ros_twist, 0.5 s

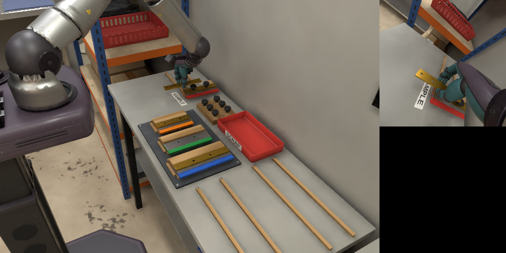R 558 278 920, 1 7 -100, 7 100 7, 19, tips 16 29 125, 24 64 126, 7 64 125, -10 43 55, -22 42 51. Base. Camera 76 -731 1552, 36 71 -61, 89 -46 0

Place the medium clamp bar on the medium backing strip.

twist: {linear: {x: -0.091, y: -0.210, z: -0.002}, angular: {x: 0.08, y: 0.01, z: 0.04}}
gripper: {position: 0.005}
thumb: {thumb_x: -0.001, thumb_y: 0.001, thumb_z: -0.002}
index: {index_x: 0.000, index_y: 0.000, index_z: 0.000}
middle: {middle_x: 0.000, middle_y: 0.000, middle_z: 0.000}
ring: {ring_x: 0.000, ring_y: 0.000, ring_z: 0.000}
little: {little_x: 0.000, little_y: 0.000, little_z: 0.000}
cmd_vel: {linear: {x: 0.000, y: 0.000}, angular: {z: 0.000}}
